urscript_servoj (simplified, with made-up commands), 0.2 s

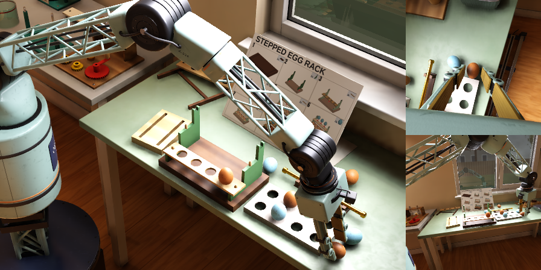R joints 40 57 68 14 41 -3, 877 -640 55, 28 -3 -96, -69 -70 -18, 53. Torso joints 56. Base. Camera 320 -1686 1390, 14 75 -65, 98 -18 1
servoj([0.6967, 1.0008, 1.1899, 0.2358, 0.7219, -0.0568])
rq_move(178)
set_torso([0.056])
set_base([0.000, 0.000, 0.0000])

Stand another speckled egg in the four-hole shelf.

servoj([0.6940, 1.0145, 1.1945, 0.2408, 0.7008, -0.0617])
set_base([0.000, 0.000, -0.0004])
